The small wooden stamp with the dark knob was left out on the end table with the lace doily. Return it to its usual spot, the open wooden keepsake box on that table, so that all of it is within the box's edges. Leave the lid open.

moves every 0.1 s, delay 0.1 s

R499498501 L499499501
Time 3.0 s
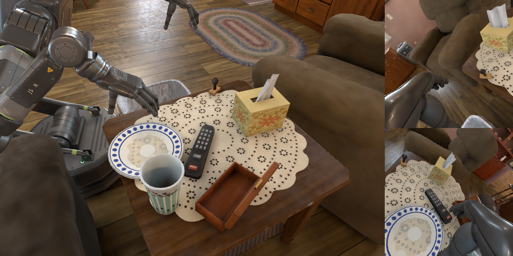C544 R465612387500600500599500513096t515488623i521606624m504606625r487607622l472604602e382608361 L494605505500600500401500487096t515512623i521394624m504394625r487393622l472396602e447574576

Re503504501
Re509512504
R499499500e511516506
Re513517507
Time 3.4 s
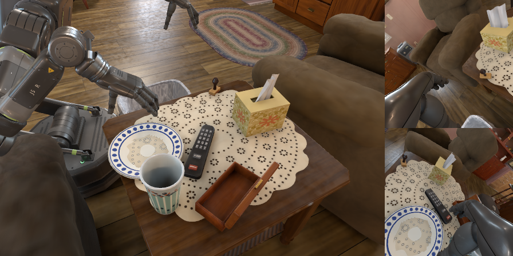C544 R465612387500600500599500513096t515488623i521606624m504606625r487607622l472604602e384612362 L494605505500600500401500487096t515512623i521394624m504394625r487393622l472396602e447574576

Re514517507
Re516518509
Re517518510
Re518518511
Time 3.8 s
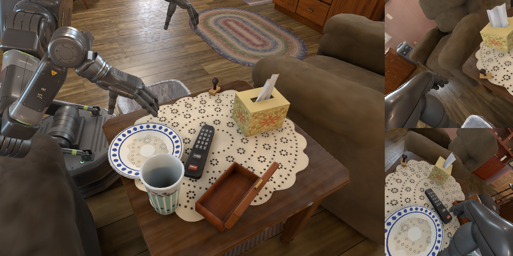C544 R465612387500600500599500513096t515488623i521606624m504606625r487607622l472604602e389618365 L494605505500600500401500487096t515512623i521394624m504394625r487393622l472396602e447574576

Re519518512
R502500505499499500500t500505501i500495501m500495500r500495500l500497502
R507502513499498500500t500510501i500490501m500489500r500489500l500492504
R514504523498497499500t500511501i500488501m500488500r500488500l500491504e498484490
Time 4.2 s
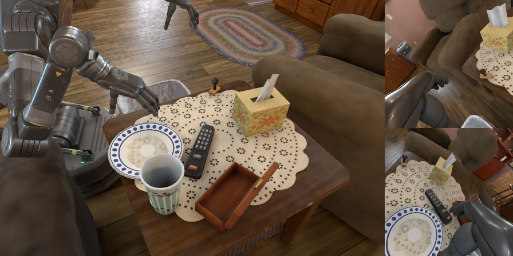C544 R466613388500600500599500514096t515491624i521602625m504603625r488603622l472602603e396624369 L494605505500600500401500487096t515512623i521394624m504394625r487393622l472396602e447574576

R522507533498495499500t500512500i500488500m500488500r500488500l501492504e501476487
R527510540497494499500t500512500i500489500m500488500r500488500l501494503e510471487
R530511545497493498500t500504500i500501500m500498500r500495500l500494502e521473491
R530512546497493498500t500509500i500496500m500497500r500494500l500492501e530482498
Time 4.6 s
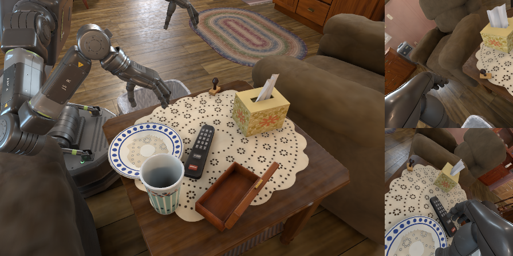C544 R476616402501600496598500521065t515507624i521586626m504587625r488587622l473592608e397615365 L494605505500600500401500487096t515512623i521394624m504394625r487393622l472396602e447574576

R530511544497494498500t500501500i500499500m500498500r500498500l500498500e540498510
R530510543497494498500t500503500i500497500m500495500r500497500l500498499e545511520
R531511546498493498500t500501500m500499500e547518527
R532511547497493498500t501514499i500493500m500497500e547519533
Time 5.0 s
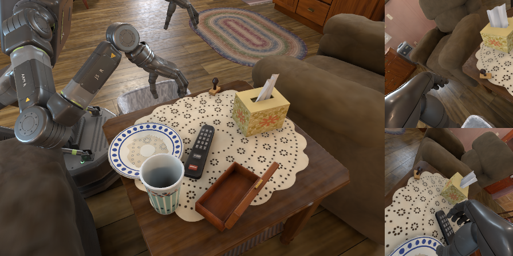C544 R490622422503600491595500531060t515510624i521586626m504584625r488583622l473585609e417614371 L494605505500600500401500487096t515512623i521394624m504394625r487393622l472396602e447574576

R532511548497493497500t500501500i500498500m500498500e544519536
R531511548497493497500i500499500
R531512547497493498500
R531511546497493498500
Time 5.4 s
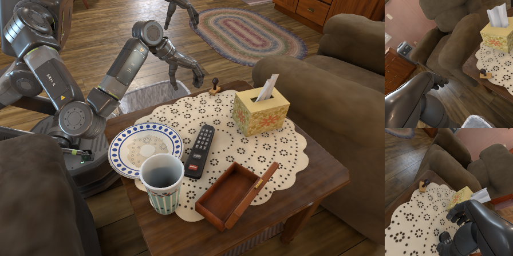C544 R503628441507599487592499540056t515512624i521583626m504583625r488583622l473585609e434620386 L494605505500600500401500487096t515512623i521394624m504394625r487393622l472396602e447574576

R531511547497492498500
R531512547496493498500
R531512546496493498500
R531513546497493498500
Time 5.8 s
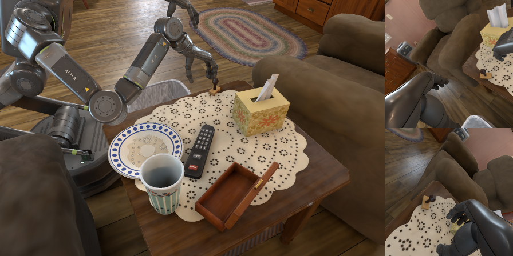C544 R516633460510598482587500549056t515512624i521583626m504583625r488583622l473585609e446622403 L494605505500600500401500487096t515512623i521394624m504394625r487393622l472396602e447574576

R530514543498493498500
R527514539498494498500
R520513530498496498500
R513510520
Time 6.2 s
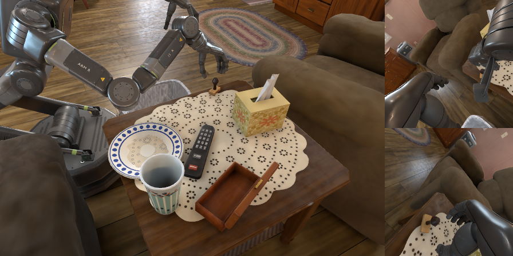C544 R526638475513597480583501556056t515512624i521583626m504583625r488583622l473585609e452621415 L494605505500600500401500487096t515512623i521394624m504394625r487393622l472396602e447574576

R506506509
hold
hold
hold
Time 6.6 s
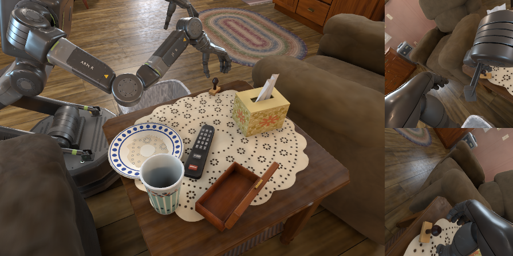C544 R529641478514597480583500557056t515512624i521583626m504583625r488583622l473585609e454621420 L494605505500600500401500487096t515512623i521394624m504394625r487393622l472396602e447574576

hold
R499498501
hold
R499497500
R499498500
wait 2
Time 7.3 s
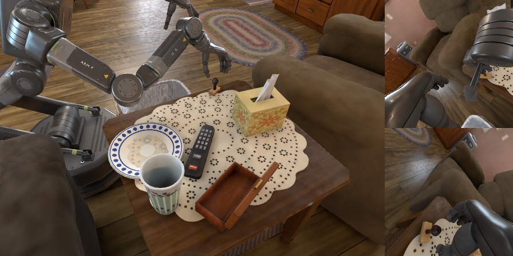C544 R529640478514597480583500556056t515512624i521583626m504583625r488583622l473585609e454621420 L494605505500600500401500487096t515512623i521394624m504394625r487393622l472396602e447574576

R499507500t500504500i500497500m500496500r500496500l500495500
R499515500t500505500i500491500m500495500r500495500l500494500
R499523500i500496500m500495500r500495500l500494500
R499524500t500504500i500494500m500495500r500495500l500494500
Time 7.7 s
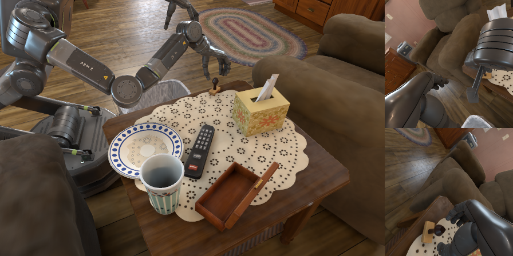C544 R529645478514597480583500556048t515515624i521577626m504578625r488579622l473580609e453622420 L494605505500600500401500487096t515512623i521394624m504394625r487393622l472396602e447574576

R499521501t500504500i500494500m500495500r500495500l500494500
R499514501t500504500i500494500m500495500r500495500l500494500
R499507500t500504500i500493500m500495500r500495500l500495500
Rt500504500i500493500m500495500r500495500l500495500
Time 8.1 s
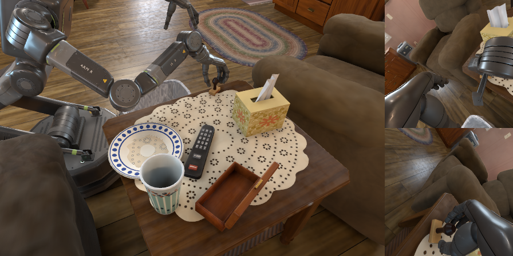C544 R529653479514597480583500556037t515520625i521570626m504572625r488573622l472572609e450626420 L494605505500600500401500487096t515512623i521394624m504394625r487393622l472396602e447574576

Rt500505500i500493500m500495500r500495500l500495500
R499499500t500505500i500493500m500495500r500495500l500495500
Rt500505500i500493500m500495500r500495500l500495500
R499500500t500505500i500492499m500495500r500495500l500495500
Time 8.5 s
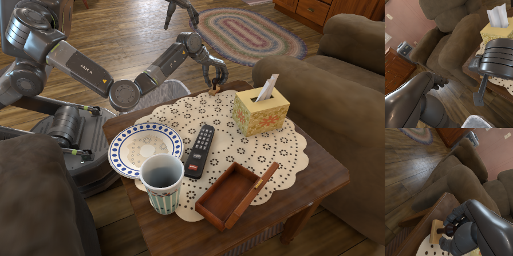C544 R529653479514597480583500556024t515525625i521562626m504566626r488566622l472566609e450627420 L494605505500600500401500487096t515512623i521394624m504394625r487393622l472396602e447574576

Rt500505500i500492499m500495500r500495500l500495500
R499500500t500505500i500493500m500495500r500495500l500495500
Rt500500499i500499500m500494500r500494500l500495500
Ri500500499m500494500r500494500l500495500
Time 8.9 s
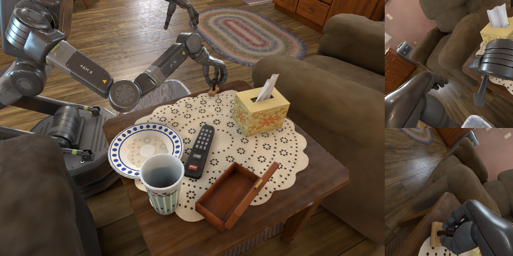C544 R529654478514597480583500556013t515529625i521555627m504559626r488560622l472559609e450627420 L494605505500600500401500487096t515512623i521394624m504394625r487393622l472396602e447574576

R500499501i500501498m500494499r500494500l500495500
R500500501t500502500m500494500r500494500
Rt500506499i500493498m500499499r500492500l501494500
Rt500511498i499490498m500499498
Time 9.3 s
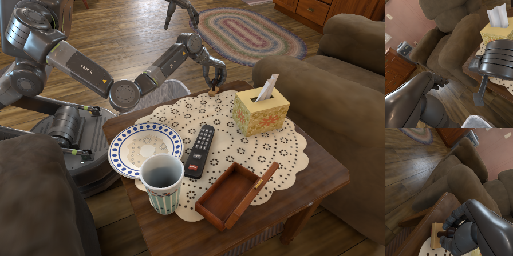C544 R529654479514597480583500556012t515528624i521554626m504554626r487550622l472553609e450627420 L494605505500600500401500487096t515512623i521394624m504394625r487393622l472396602e447574576

R498499500t500508498i499491498
R499499500t500507498m500497498
Rt501508498m500496498
Rt501510498i500494498
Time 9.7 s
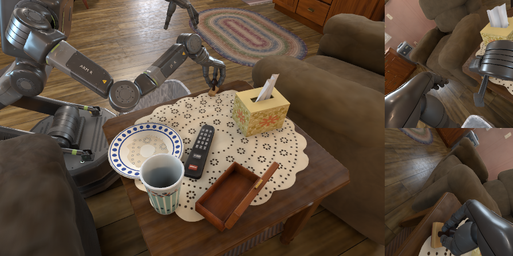C544 R529654478514597480583500556007t515530624i521549625m504555625r488547622l473549609e450627420 L494605505500600500401500487096t515512623i521394624m504394625r487393622l472396602e447574576

hold
R499493500t501511498
R499484499501499501500t501512497i499494498m501495499
R499473493
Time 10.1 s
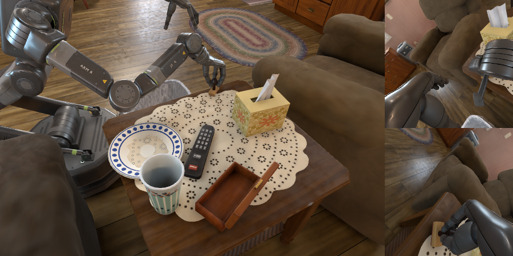C544 R529653479514597480582500557006t515531624i522548625m504555625r488547622l473549609e450627420 L494605505500600500401500487096t515512623i521394624m504394625r487393622l472396602e447574576

R498465484
R496465472m500494497
R495470460500501499500
R494481451e490491465
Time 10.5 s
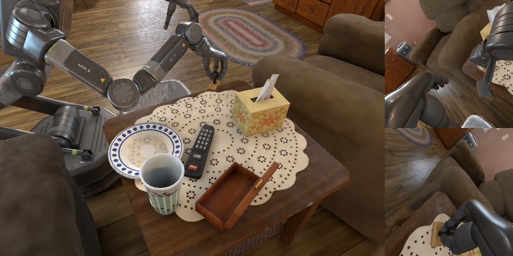C544 R528640470513597481582500557005t515531624i521547625m504554626r488547622l473549609e451622415 L494605505500600500401500487096t515512623i521394624m504394625r487393622l472396602e447574576

R494490448t500510497i499496498
R494495446
R494498447500501500500
R495498446
